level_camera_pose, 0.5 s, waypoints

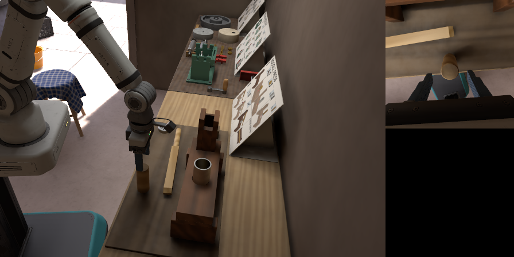R -112 666 729, 0 100 -1, -14 -1 -99, 66. Base. Camera 812, 4 59 80, 100 -7 0
R472667432500600499486499401066 B500500500

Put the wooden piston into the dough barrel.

R472679432
